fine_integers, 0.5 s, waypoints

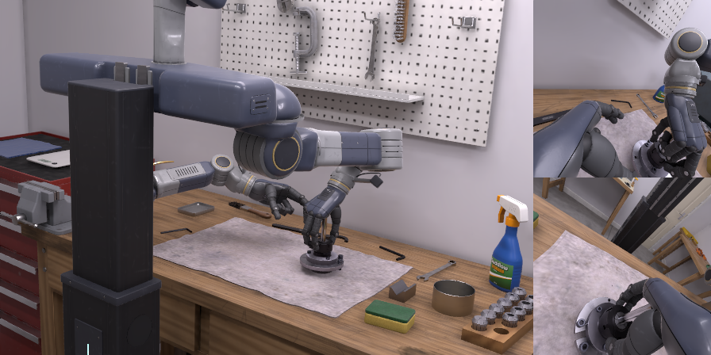R 482 -100 76, 0 1 -100, -97 24 0, 46, tips 15 15 124, 24 76 126, 6 76 125, -10 40 66, -21 39 59. L 524 21 117, -27 -84 -47, -95 30 0, 93, tips 15 7 124, 24 -101 125, 7 -101 125, -10 -40 66, -22 -39 59. Base. Camera -932 -957 677, 78 57 -26, 60 -80 4
48208,-10022,7646,-19371,24636,66,4611,1542,1472,12447,2413,7596,12554,607,7570,12517,-992,3978,6593,-2108,3919,5932,52440,2131,11740,12711,-17338,7649,9326,1520,714,12430,2404,-10114,12538,667,-10111,12511,-1007,-4013,6587,-2158,-3870,5949,0,0,0

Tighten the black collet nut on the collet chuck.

48155,-10134,7566,-5784,30869,-72,2692,1991,5764,10996,2191,5340,11912,526,5493,11757,-987,4025,6118,-2014,3922,5587,52428,2045,11752,12679,-17362,7650,9262,1534,675,12434,2400,-10109,12540,665,-10128,12510,-1010,-4020,6597,-2134,-3862,5944,-3,1,2
